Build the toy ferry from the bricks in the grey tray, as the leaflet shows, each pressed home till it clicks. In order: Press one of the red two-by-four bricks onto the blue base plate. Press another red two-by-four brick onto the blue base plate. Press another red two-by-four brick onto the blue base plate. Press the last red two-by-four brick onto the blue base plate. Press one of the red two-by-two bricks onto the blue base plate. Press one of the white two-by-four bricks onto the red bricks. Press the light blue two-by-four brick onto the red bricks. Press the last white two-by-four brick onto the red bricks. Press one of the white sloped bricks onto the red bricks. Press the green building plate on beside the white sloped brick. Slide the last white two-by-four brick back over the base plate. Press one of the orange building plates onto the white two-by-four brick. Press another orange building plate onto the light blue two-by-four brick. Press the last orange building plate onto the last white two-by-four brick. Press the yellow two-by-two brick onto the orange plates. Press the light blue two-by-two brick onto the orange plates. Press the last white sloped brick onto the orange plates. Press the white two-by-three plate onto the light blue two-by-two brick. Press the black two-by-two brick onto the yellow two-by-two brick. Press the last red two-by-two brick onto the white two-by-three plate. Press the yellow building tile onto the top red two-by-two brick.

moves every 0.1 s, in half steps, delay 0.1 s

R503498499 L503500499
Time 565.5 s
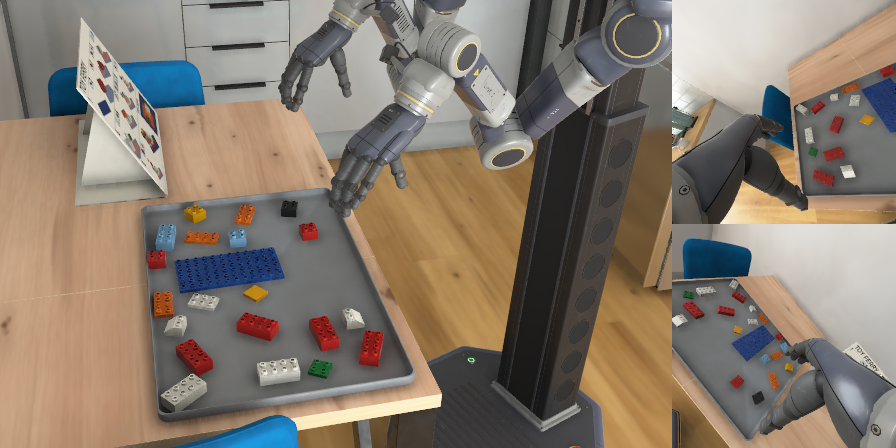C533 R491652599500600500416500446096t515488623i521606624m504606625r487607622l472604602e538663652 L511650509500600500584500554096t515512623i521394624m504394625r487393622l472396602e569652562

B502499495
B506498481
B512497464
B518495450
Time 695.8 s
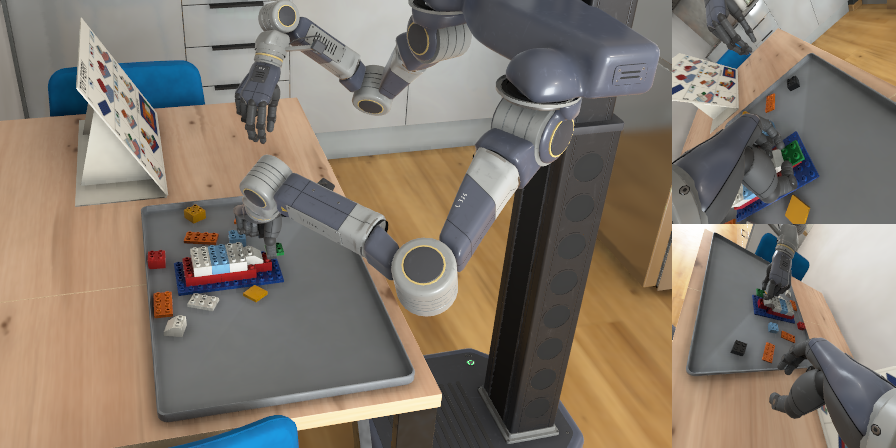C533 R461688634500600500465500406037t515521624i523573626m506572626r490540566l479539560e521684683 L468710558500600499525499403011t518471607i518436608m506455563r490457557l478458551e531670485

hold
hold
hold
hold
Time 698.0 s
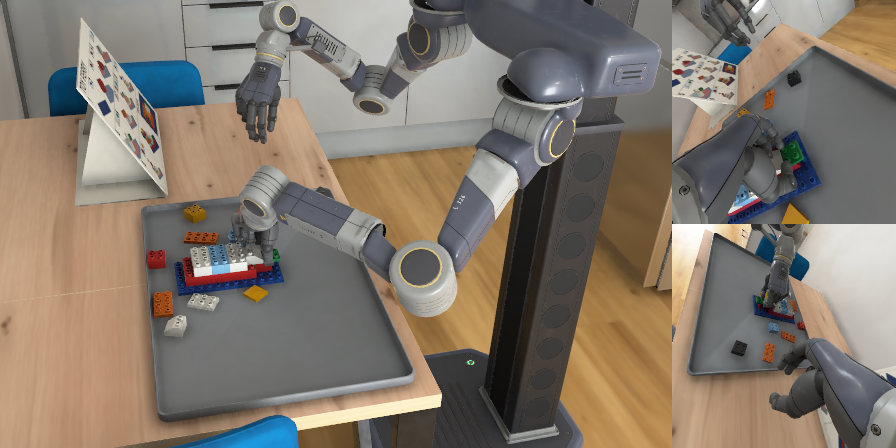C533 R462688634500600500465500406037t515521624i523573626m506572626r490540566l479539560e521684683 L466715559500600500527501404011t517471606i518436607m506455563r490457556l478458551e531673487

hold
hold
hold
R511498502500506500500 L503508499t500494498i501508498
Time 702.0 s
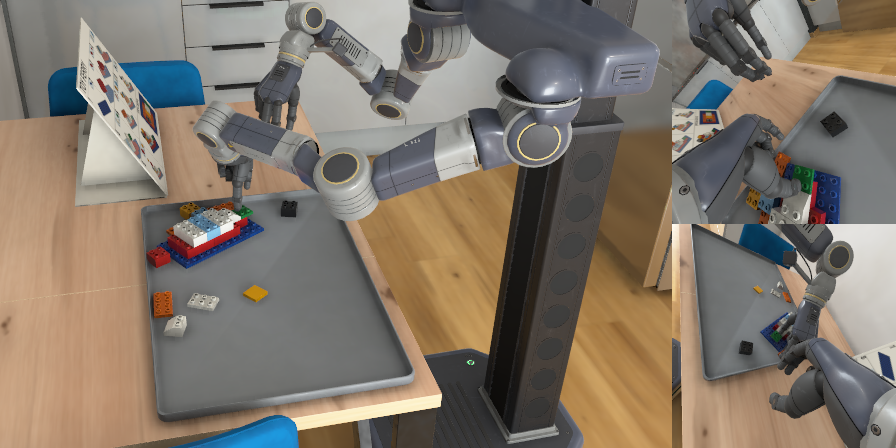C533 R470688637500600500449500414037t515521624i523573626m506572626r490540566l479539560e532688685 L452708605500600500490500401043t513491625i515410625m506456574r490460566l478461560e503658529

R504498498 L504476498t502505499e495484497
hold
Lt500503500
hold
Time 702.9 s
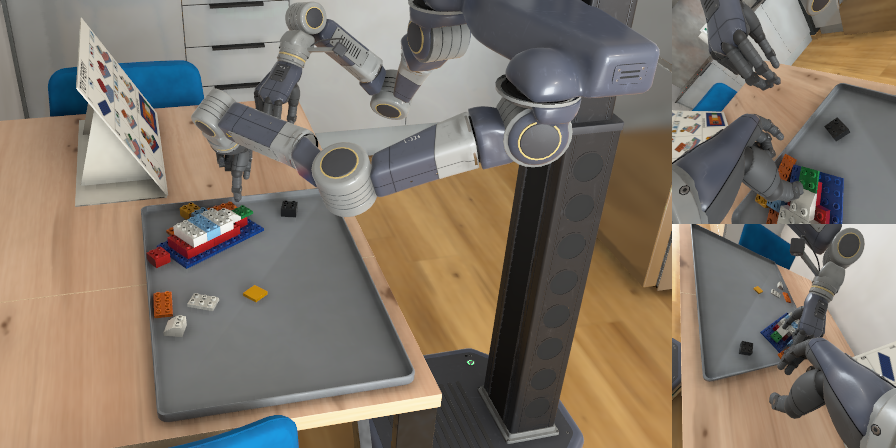C533 R471688636500600500449500414037t515521624i523573626m506572626r490540566l479539560e532688685 L451703605500600500491500400046t515496623i515412623m506456574r490460566l478461560e503655527

L489506476500472500500t500490486i501509492
L489504476500468500500t500491492i501510498
L490504479500468500500t501490498i502512500
L490504479500466500500t502488499i501505500
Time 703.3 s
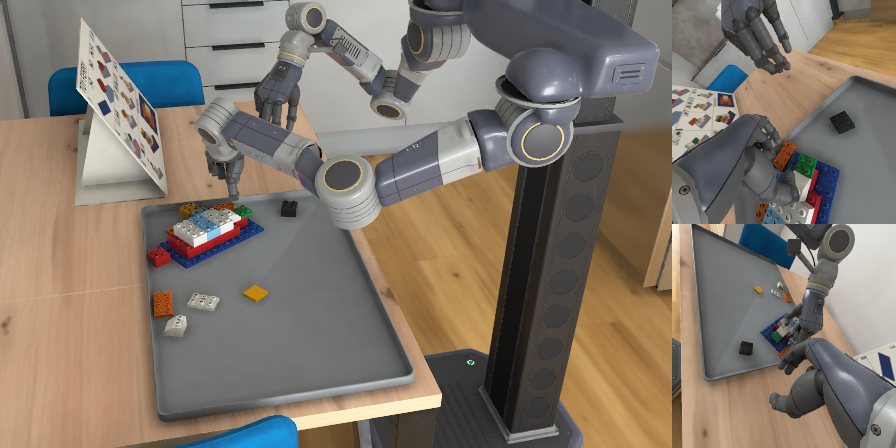C533 R471688636500600500449500414037t515521624i523573626m506572626r490540566l479539560e532688685 L449704599500600500510500401026t516482607i516427608m506456574r490460566l478461560e504658521

L491504477502466501500i500505500
L491504477502468501500t500503499i500502499e507502471
L490504479500468500500t499506500i500503500e505494474
L488504478499468502500t499501500i500501500e504496479
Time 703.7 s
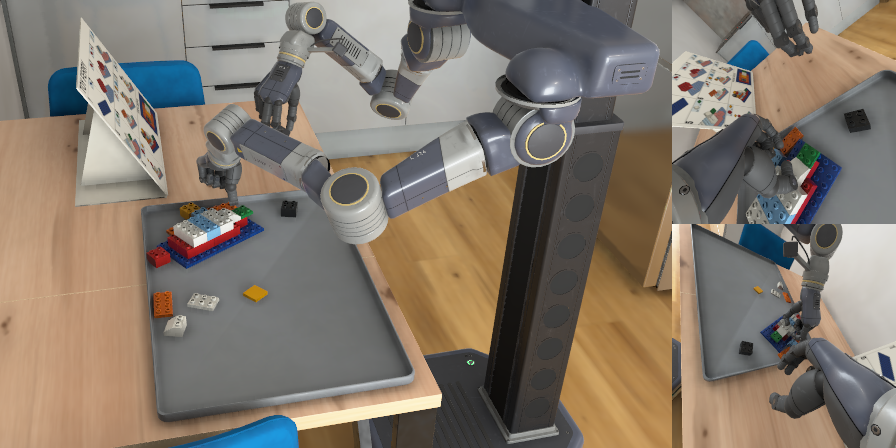C533 R471688636500600500449500414037t515521624i523573626m506572626r490540566l479539560e532688685 L446706595500600500535500406011t518472606i517435608m506456574r490460566l478461560e507659514

L490504479499468502500t500498500
L491504477500466500500t501496500
L491504477500466500500t500499500i500501500
L488504478500472500500t500496499i501505498m500500499r500500499l501499499
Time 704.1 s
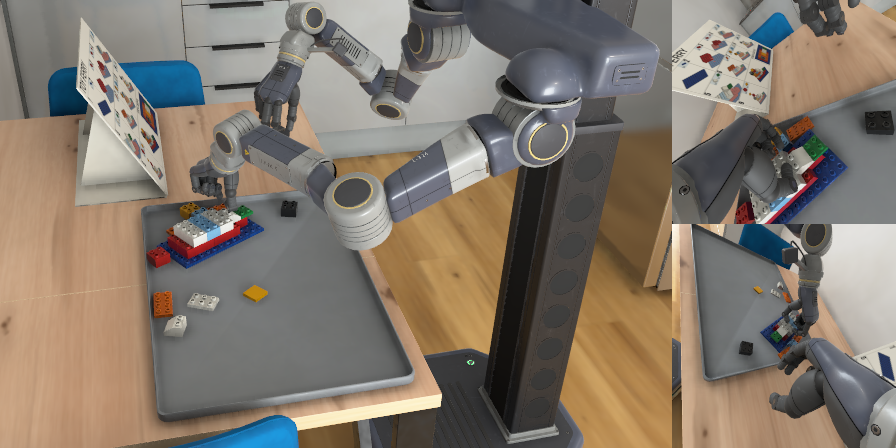C533 R471688636500600500449500414037t515521624i523573626m506572626r490540566l479539560e532688685 L443707590500600500558500418013t517474606i517435608m506456574r490460566l478461560e508659509

L488504478500478500500t500497500i500501500m500500501r500500501l501500500
L492504480500486500500t500497499i500502499m500500501r500501500
Lt500499501i499498501r500500501
hold
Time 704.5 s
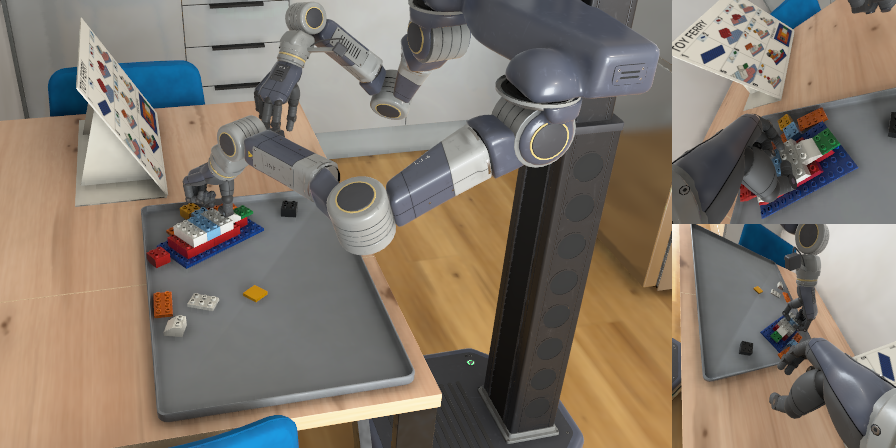C533 R471688636500600500449500414037t515521624i523573626m506572626r490540566l479539560e532688685 L440708586500600500571500430008t517470606i518437607m506457574r490460566l479461559e509659507

hold
Li500499500
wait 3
L501506498
L500514500
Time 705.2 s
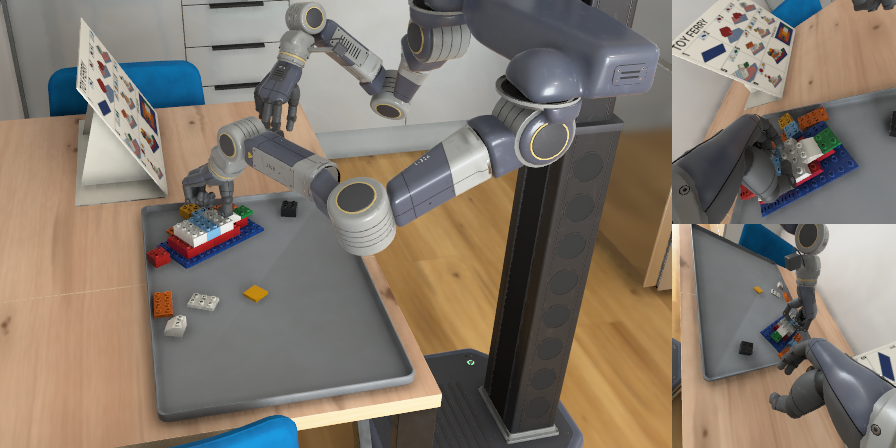C533 R471688636500600500449500414037t515521624i523573626m506572626r490540566l479539560e532688685 L440708585500600500571500430009t517470607i518436608m506457574r490460566l479461560e509659507

L502514501
L503508499
L501504498
L503504495
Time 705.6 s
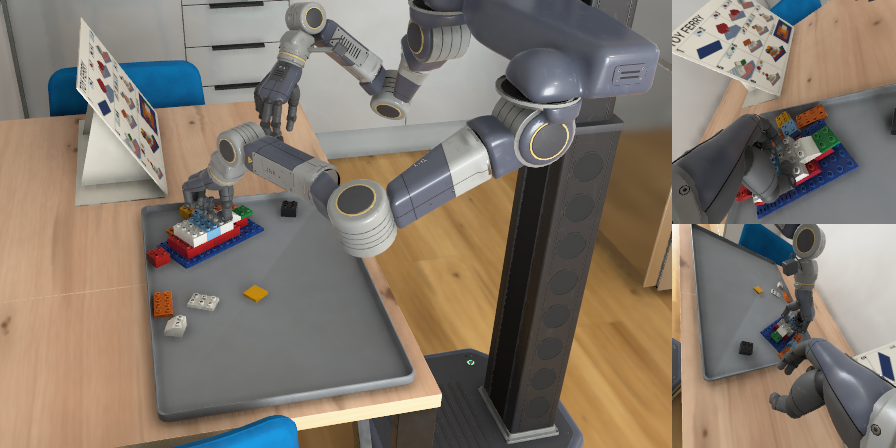C533 R471688636500600500449500414037t515521624i523573626m506572626r490540566l479539560e532688685 L440711586500600500571500430009t517470607i518436608m506457574r490460566l479461560e509661508

L512504486
L519502474t500501500
L525500466500504500500e516500465
L528500461500510500500
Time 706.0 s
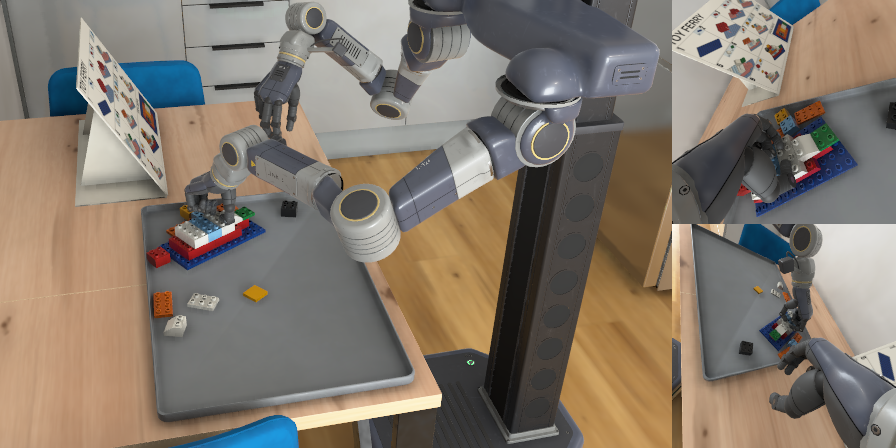C533 R471688636500600500449500414037t515521624i523573626m506572626r490540566l479539560e532688685 L442711583500600500571500430008t517469606i518435608m506457574r490460566l479461560e511662505

L527500463500520500500t501502501
L527500467501528498500
L525500469501532498500t500502501
L524500468500532500500t500502501
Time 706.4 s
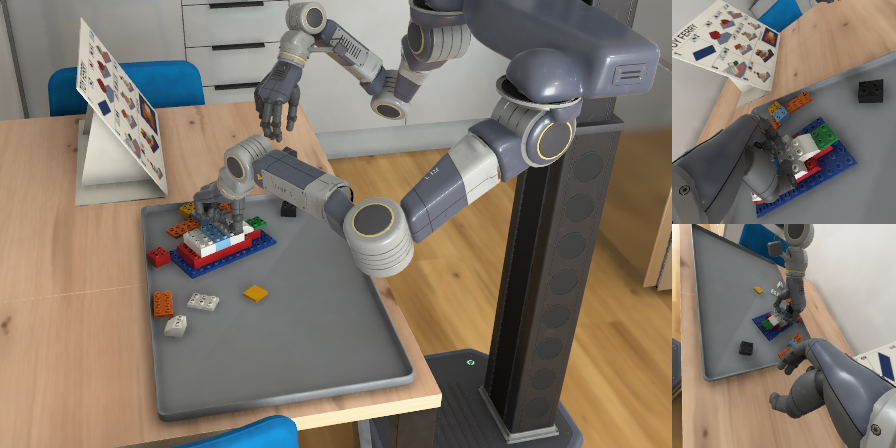C533 R471688636500600500449500414037t515521624i523573626m506572626r490540566l479539560e532688685 L448712575500600500560500420009t518470606i518436608m506457574r490460566l479461560e516663497

L523500465500532500500
L524500468500532500500
L522500471500524500500
L518500473500516500500
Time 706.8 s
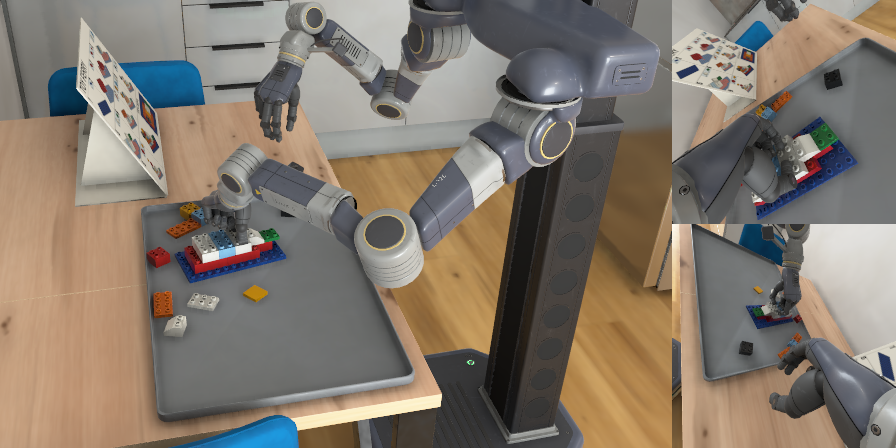C533 R471688636500600500449500414037t515521624i523573626m506572626r490540566l479539560e532688685 L453711568500600500539500408009t518470606i518436608m506457574r490460566l479461560e519665493

L512492486e504494491
L505484496t500502501e497488493
L501480498t500501500
L503482499t500499500
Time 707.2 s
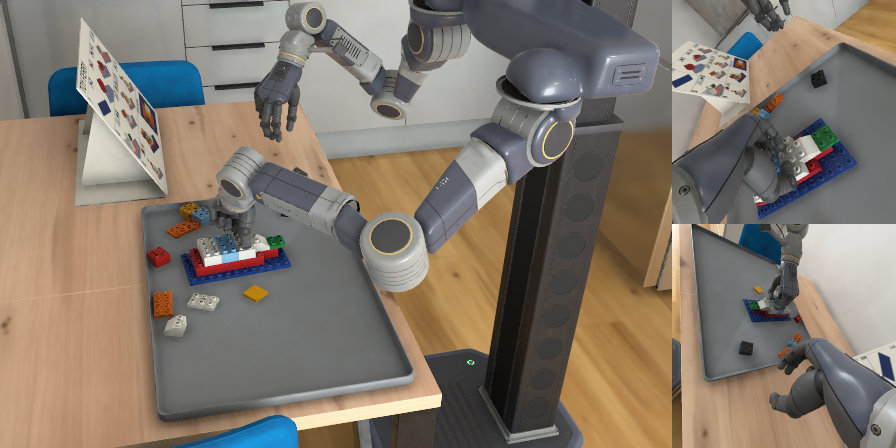C533 R471688636500600500449500414037t515521624i523573626m506572626r490540566l479539560e532688685 L455710565500600500532500405010t518471607i518436608m506457574r490460566l479461560e520664491

L503488499
hold
hold
hold
L490500486500494500500t500499499i500501500
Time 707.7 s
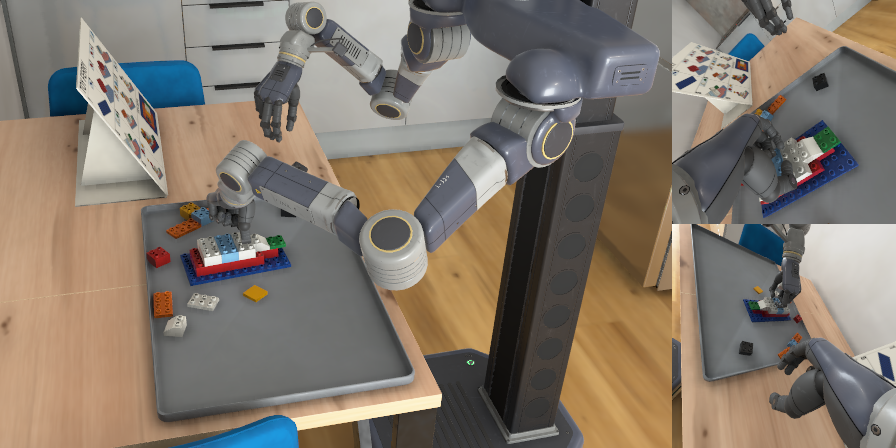C533 R471688636500600500449500414037t515521624i523573626m506572626r490540566l479539560e532688685 L455708565500600500532500405010t518471607i518436608m506457574r490460566l479461560e520663491

L479500474500486500500t500496498i501504498m500500498r500500498l500500499
L476500467500476500500t500499499i500501499m500500499r500500499l500499500
L476500467500468500500t500496498i500504498m500500498r500500498l500499499
L479500470502464501500t500501501i500500501m500500501r500500501l500500501
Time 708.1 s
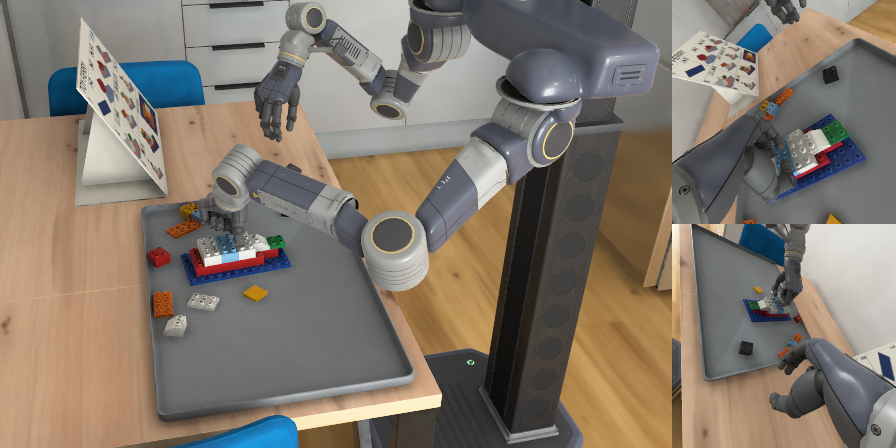C533 R471688636500600500449500414037t515521624i523573626m506572626r490540566l479539560e532688685 L451708560500600500542500409006t518468606i518438607m506457573r490460565l479461559e521663490

L480500472500464500500t500497499i500503499m500500499r500500499l500500499e510492485
L480500472500464500500t500500501i500500501m500500502r500500501l500500501
L480498472499464502500t500498500i500502500m500500501l500500499
L480500472499464502500t500501501i500499501l500500501
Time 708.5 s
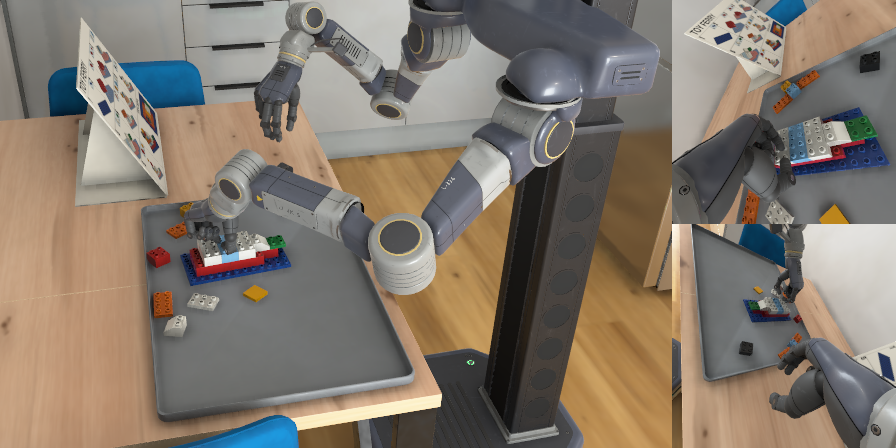C533 R471688636500600500449500414037t515521624i523573626m506572626r490540566l479539560e532688685 L446708554500600500566500424004t518467605i518439606m506457573r490460565l479461559e523662487

L480498472500462500500
L482500473500462500500
L479500474500464500500e498494499
L479500474500464500500e496492499
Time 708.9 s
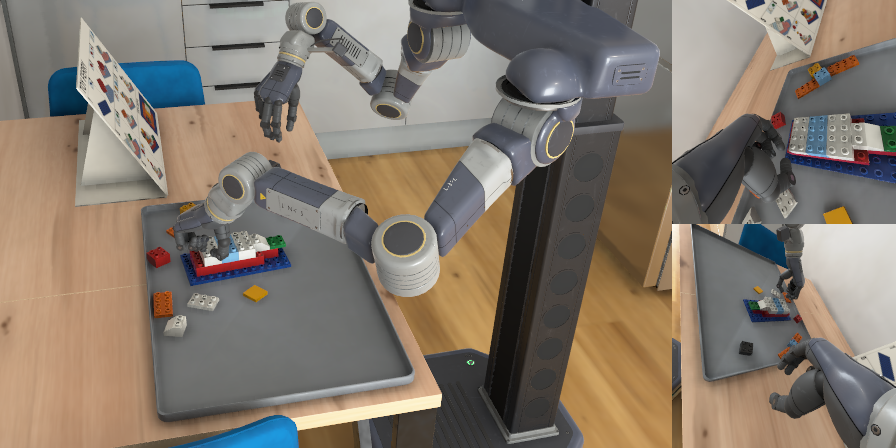C533 R471688636500600500449500414037t515521624i523573626m506572626r490540566l479539560e532688685 L441708548500600500584500446005t518467606i518439607m506457574r490460566l479461560e524662485

L480500472500464500500e496496502
L480500472499464502500e495496504
L480498472499464502500
L480498472500464500500
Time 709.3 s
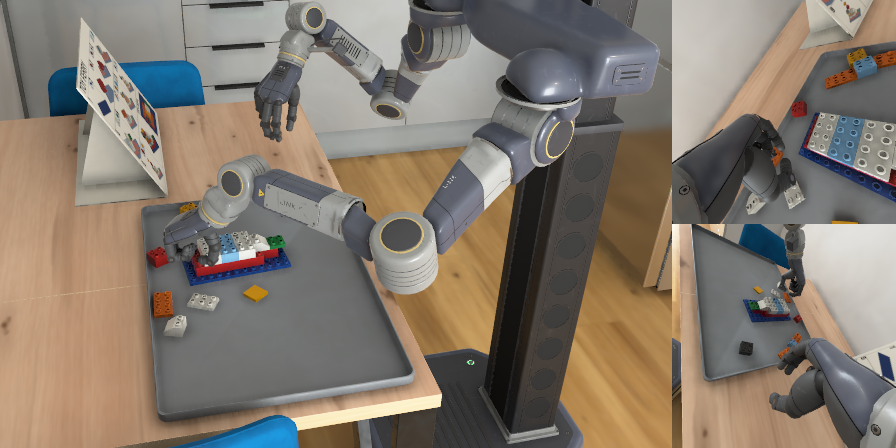C533 R471688636500600500449500414037t515521624i523573626m506572626r490540566l479539560e532688685 L436709542500600500596500472005t518467606i518438607m506457574r490460566l479461560e523660486

L480500472500462500500
L479500474500462500500
L480502472500464500500
L479512470499468502500
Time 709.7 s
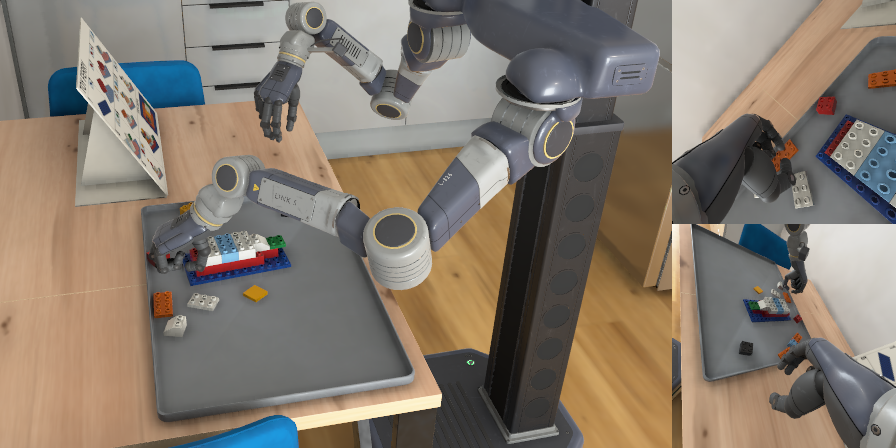C533 R471688636500600500449500414037t515521624i523573626m506572626r490540566l479539560e532688685 L431709536500600500600500500005t518467606i518438607m506457574r490460566l479461560e521660488

L478522471499472502500
L486532481500484500500e491504513
L497534493
L503520499
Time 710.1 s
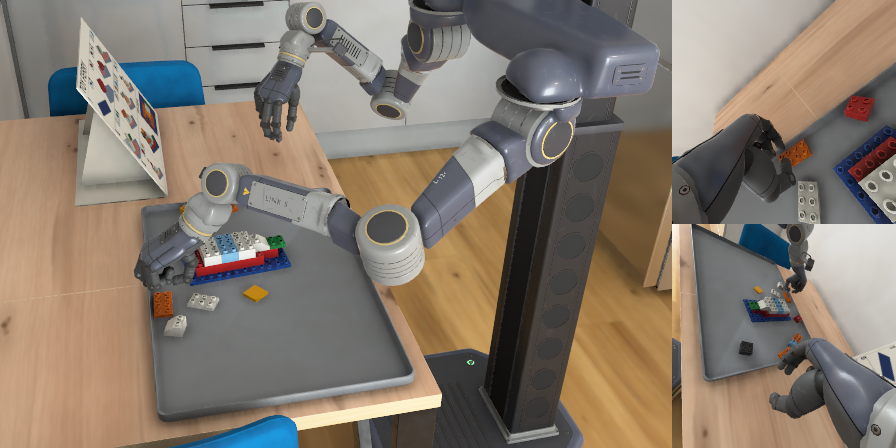C533 R471688636500600500449500414037t515521624i523573626m506572626r490540566l479539560e532688685 L427714530500600500598500520005t518467606i518438607m506457574r490460566l479461560e519661491

L504506501
hold
hold
hold
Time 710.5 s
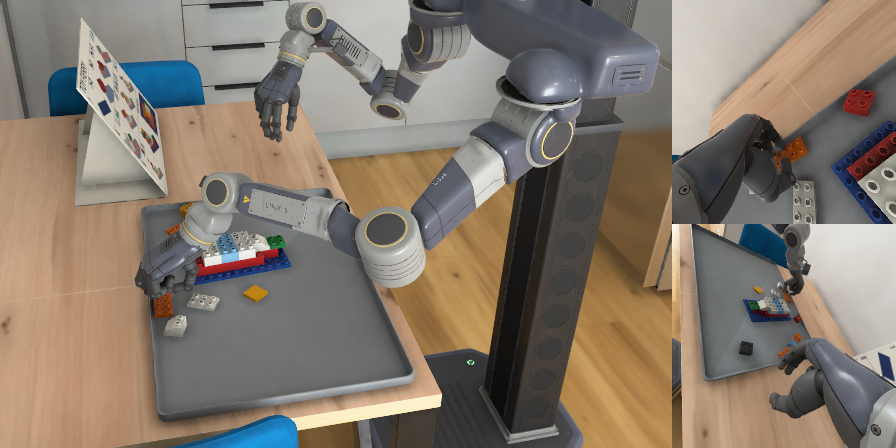C533 R471688636500600500449500414037t515521624i523573626m506572626r490540566l479539560e532688685 L427717530500600500598500520005t518467606i518438607m506457574r490460566l479461560e519662492

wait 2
L504506498
L504514498
L502518497500498500500
L501516498
L503512499
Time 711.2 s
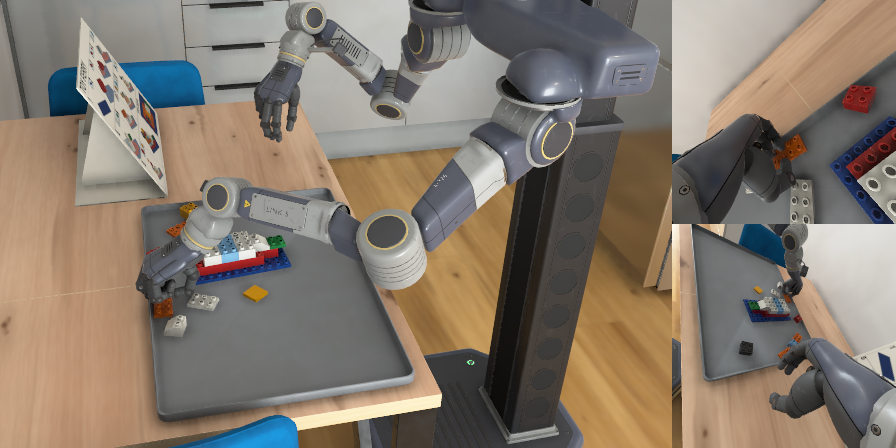C533 R471688636500600500449500414037t515521624i523573626m506572626r490540566l479539560e532688685 L427719530500600500598500521005t518467606i518438607m506457574r490460566l479461560e520664492

L504510501
L509510511
L513508523i500500501
L515506532
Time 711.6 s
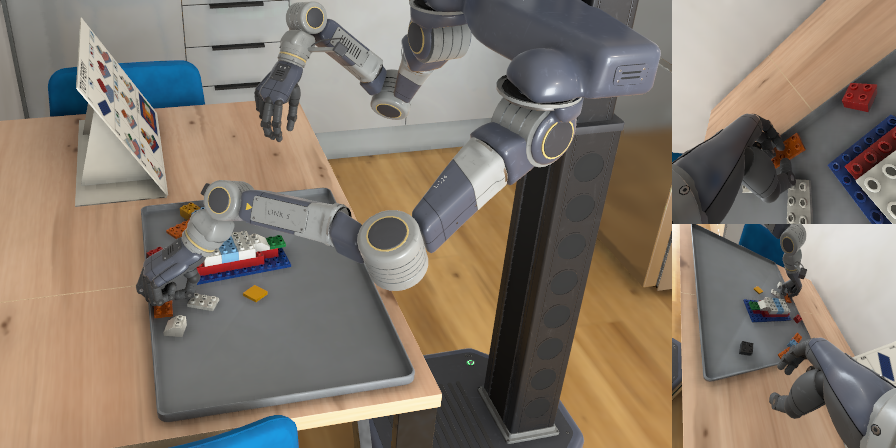C533 R471688636500600500449500414037t515521624i523573626m506572626r490540566l479539560e532688685 L427720530499600500598501521005t518467606i518439607m506457574r490460566l479461560e520665492

L519502537
L518502534
L514502526i499499501
L509496516e495494504
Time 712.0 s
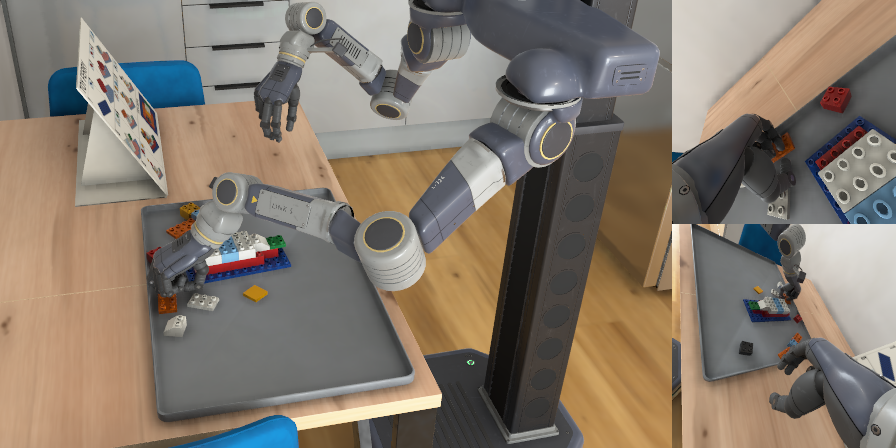C533 R471688636500600500449500414037t515521624i523573626m506572626r490540566l479539560e532688685 L430721537500600500598500521005t518467606i518439607m506457574r490460566l479461560e519666494

L506488506i499499501e496490499
L504484501e497490498
L503484499
L501488498i500501499
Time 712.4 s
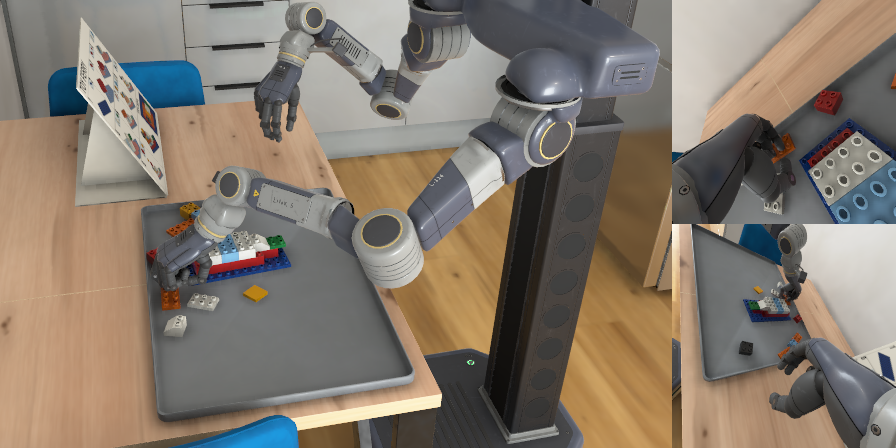C533 R471688636500600500449500414037t515521624i523573626m506572626r490540566l479539560e532688685 L431719540500600500598500521005t518467606i518438608m506457574r490460566l479461560e518664494

hold
hold
hold
L495506482
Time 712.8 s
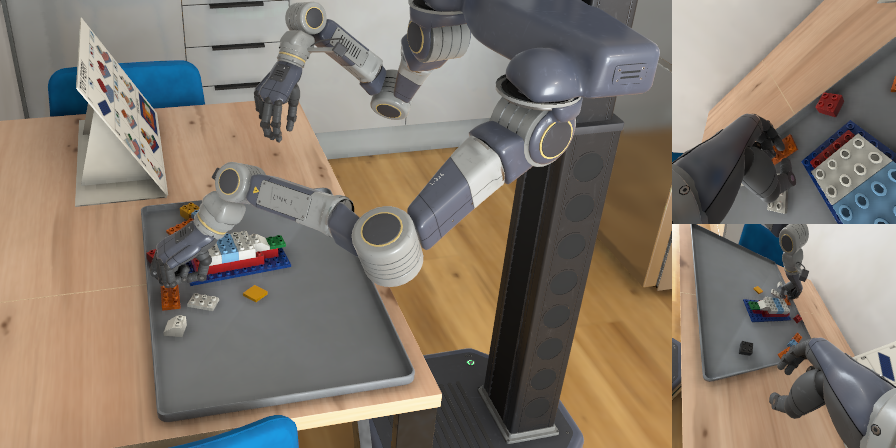C533 R471688636500600500449500414037t515521624i523573626m506572626r490540566l479539560e532688685 L431718539500600500598500521005t518468606i518438607m506457574r490460566l479461560e518664494

L489514466500498500500
L491514475
L497510491
L503506499
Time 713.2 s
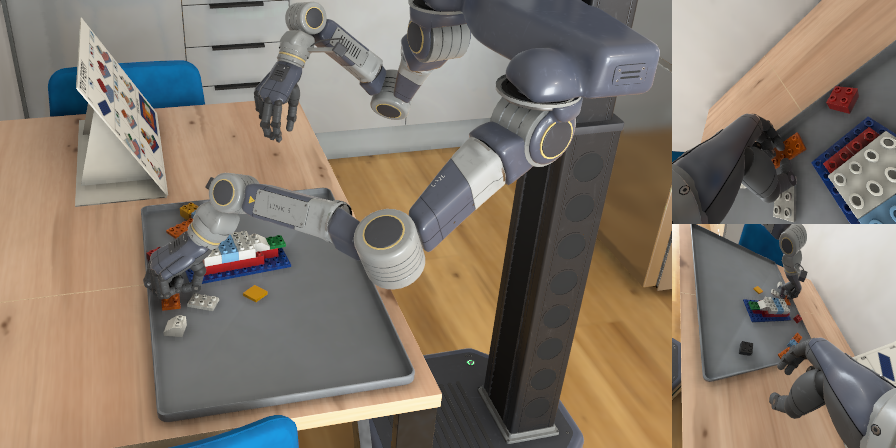C533 R471688636500600500449500414037t515521624i523573626m506572626r490540566l479539560e532688685 L429721535500600500598500522005t518468606i518439607m506457574r490460566l479461560e519665494

L503504499499498502500
L503504499i500500501
hold
L506502509
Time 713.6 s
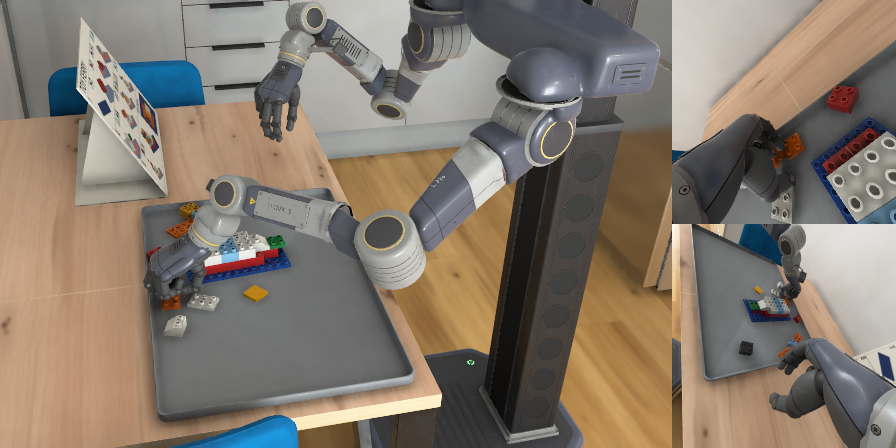C533 R471688636500600500449500414037t515521624i523573626m506572626r490540566l479539560e532688685 L429721535499600500597501522005t518468606i518439607m506457574r490460566l479461560e519665494

L511502519i500499501
L512504525
L511504524
hold
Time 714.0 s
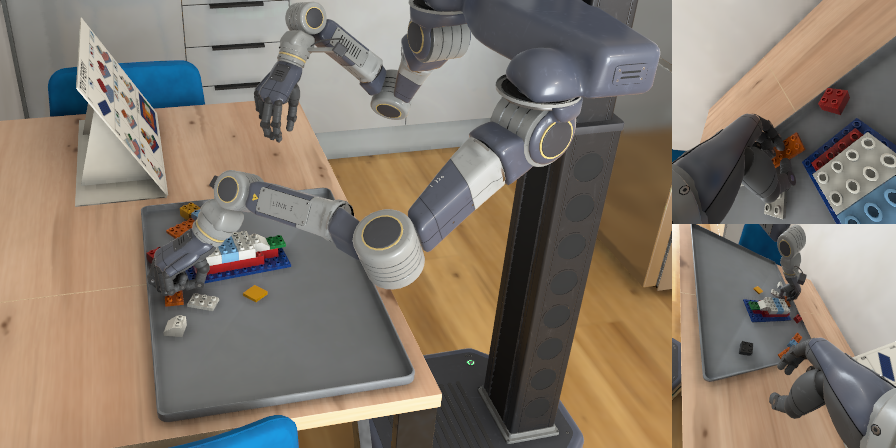C533 R471688636500600500449500414037t515521624i523573626m506572626r490540566l479539560e532688685 L430721538499600500597501523005t518467606i518439607m506457574r490460566l479461560e519666495

L506502506
L503496502i500500501
L503490502i499500501
L503484499
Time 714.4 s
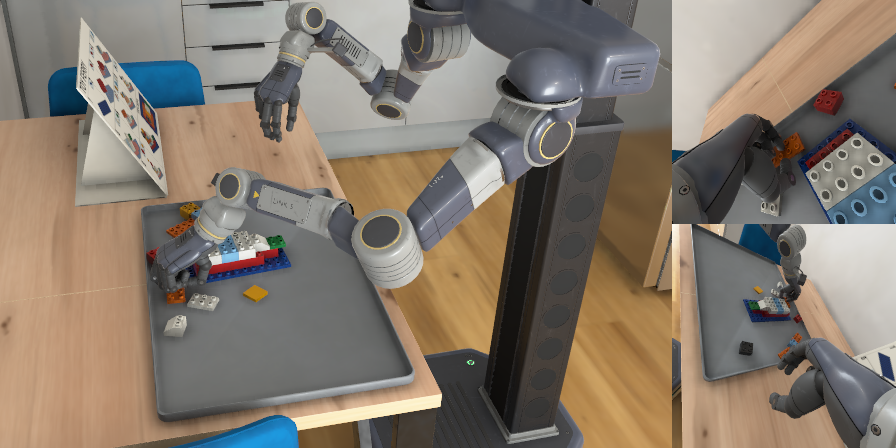C533 R471688636500600500449500414037t515521624i523573626m506572626r490540566l479539560e532688685 L431721540500600500597500523005t518467606i518438608m506457574r490460566l479461560e518666496

L503482499
Li500500499
hold
L501498498
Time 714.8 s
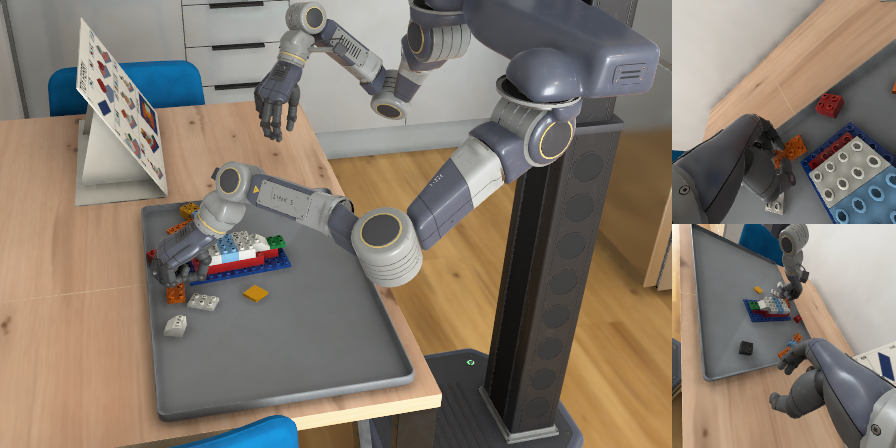C533 R471688636500600500449500414037t515521624i523573626m506572626r490540566l479539560e532688685 L431718540500600500597500522005t518468606i518438608m506457574r490460566l479461560e518665495

hold
Lt499505501i499496500
L495494497500502500500t499508500i499493500e493490500
L488492497t499507500e492486502
L488492497500502500500
L489492498t500501500
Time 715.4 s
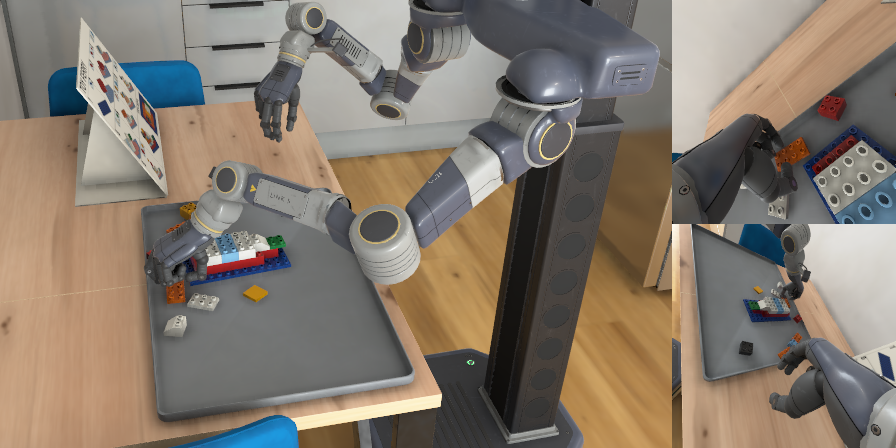C533 R471688636500600500449500414037t515521624i523573626m506572626r490540566l479539560e532688685 L429717539500600500598500521015t517474606i517432608m506457574r490460566l479461560e517663495

L494494498
hold
hold
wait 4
L503512499
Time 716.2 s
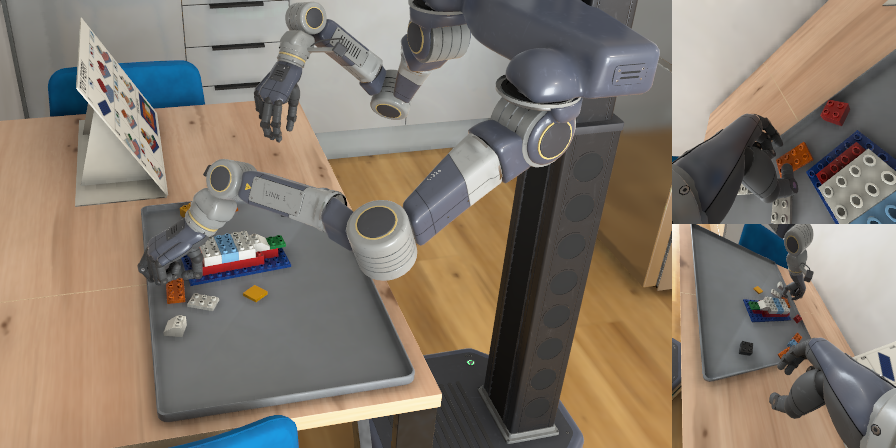C533 R471688636500600500449500414037t515521624i523573626m506572626r490540566l479539560e532688685 L427716539500600500598500521016t517475606i517431608m506457574r490460566l479461560e516662496

L504524498
L502524497
L501516498
L503508499
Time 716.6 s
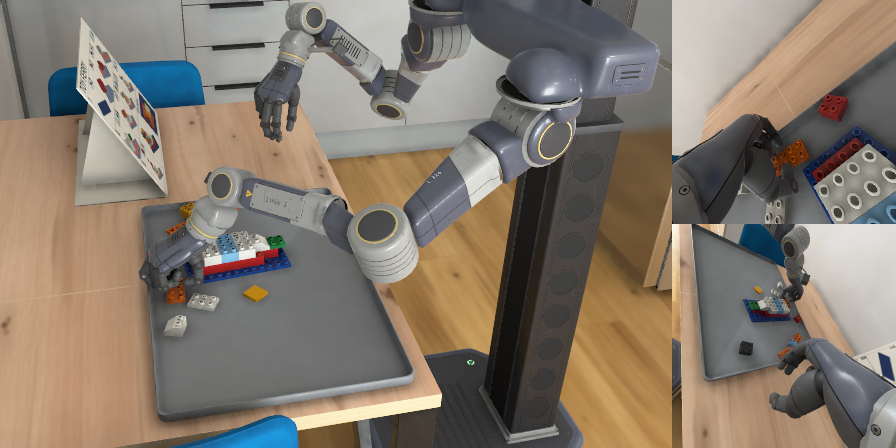C533 R471688636500600500449500414037t515521624i523573626m506572626r490540566l479539560e532688685 L427720539500600500598500521016t517475606i517431608m506457574r490460566l479461560e517664497

hold
hold
hold
Lt500495500i500504501
hold
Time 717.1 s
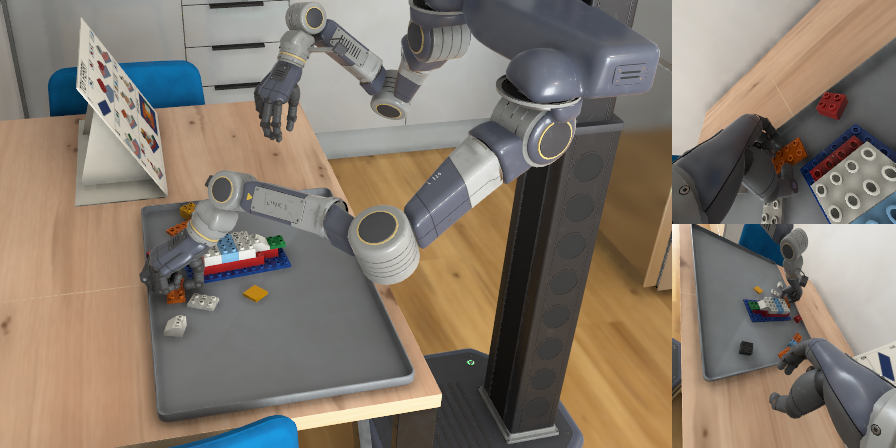C533 R471688636500600500449500414037t515521624i523573626m506572626r490540566l479539560e532688685 L428721539500600500598500521016t517475606i517432607m506457574r490460566l479461560e517665497

Li501505500
Li501506500
Lt500499499i500504498l500500499
Lt501495497i501506496m500500497r500500497l500500497
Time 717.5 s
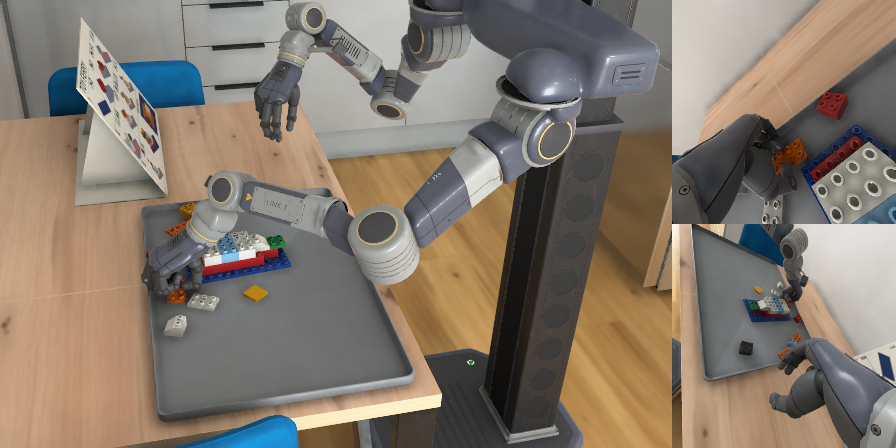C533 R471688636500600500449500414037t515521624i523573626m506572626r490540566l479539560e532688685 L427721539500600500598500521011t517472607i518436609m506457574r490460566l479461560e517665497

Lt501491495i501508495l501500497
Lt501491497i501508497m500500497
Lm500500497r500500497l501499498
Lm500500497l501500498
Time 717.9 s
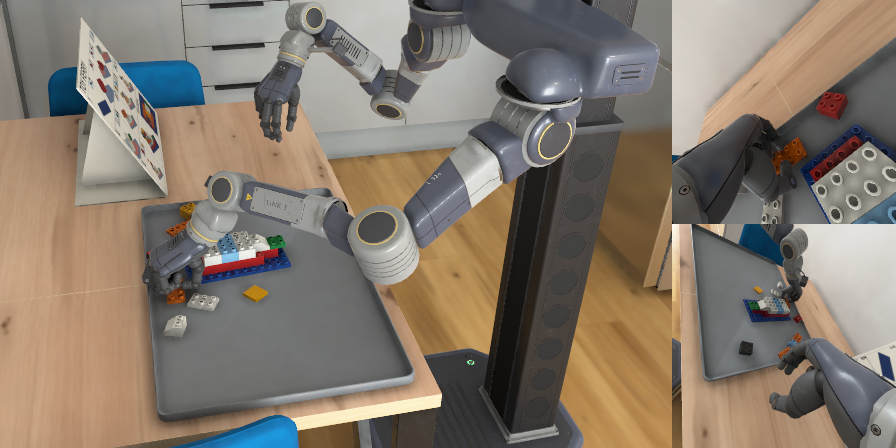C533 R471688636500600500449500414037t515521624i523573626m506572626r490540566l479539560e532688685 L428721539500600500598500521008t517470606i518438607m506457571r490460563l479461557e517665497

Lm500500497r500500497l500500498
Lt501492496i502509496m500500497r500500497l500500498
Lt501491496i502510496m500500497l500500498
Lm500500497r500499497l500499498
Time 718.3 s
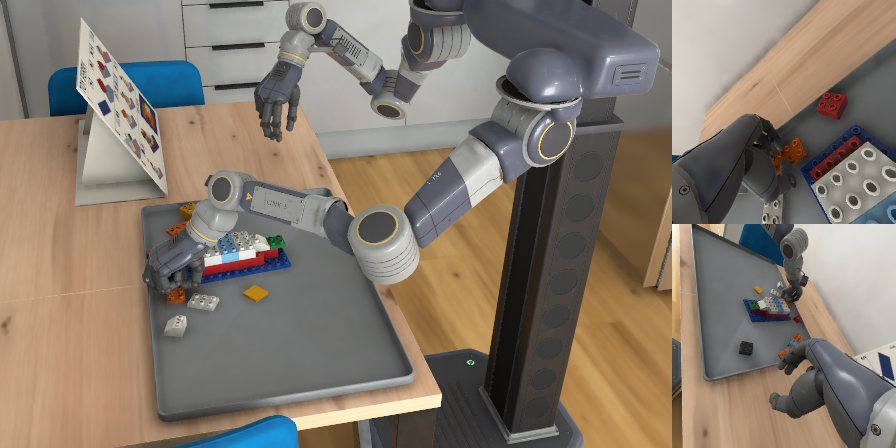C533 R471688636500600500449500414037t515521624i523573626m506572626r490540566l479539560e532688685 L428721539500600500598500521007t517470607i518438608m506457567r491460560l479460554e517665497

hold
Lm500499498l500499498
Lm500499498r499499499
L502492501
L502474501
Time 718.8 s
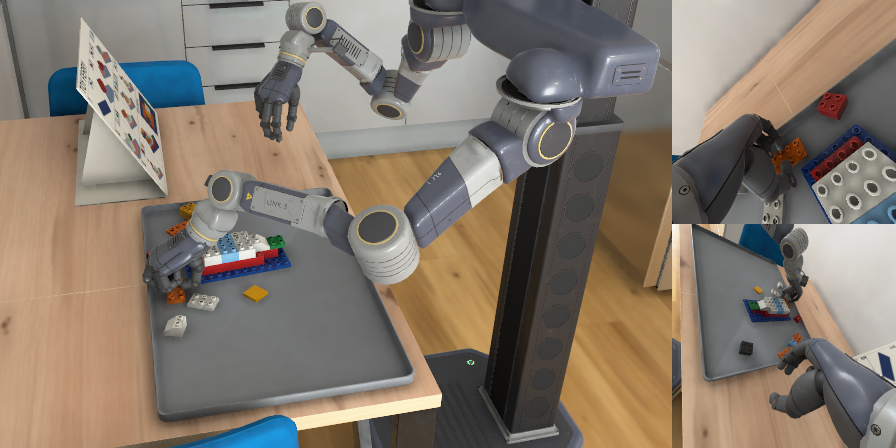C533 R471688636500600500449500414037t515521624i523573626m506572626r490540566l479539560e532688685 L428721539500600500598500521008t518470607i518438608m506456564r490459557l479459552e517665497

L507448507502500501500i502510495m500499499r500499499l500499499
L517430521502496501500e490470493
L532432543500492500500
L546446564500488500500i501509495r500499499
